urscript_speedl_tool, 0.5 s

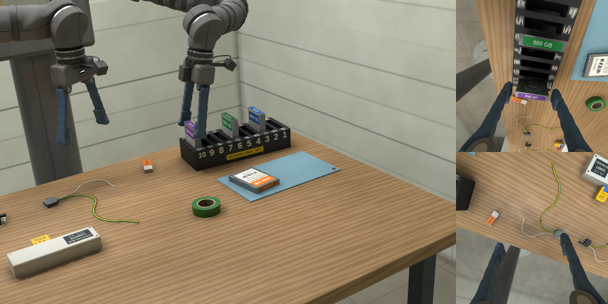R -366 478 1313, 0 100 0, -45 0 -89, 124. L -126 530 1429, -19 98 -9, 42 0 -91, 88. Camera 629, -3 39 92, 100 7 0

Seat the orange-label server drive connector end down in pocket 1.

speedl(in_tool([0.000, 0.000, 0.000, 0.00, 0.00, 0.00]), a=5) # right
rq_move(0) # right
speedl(in_tool([0.015, 0.073, -0.056, 0.05, 0.07, 0.46]), a=5) # left
rq_move(75) # left
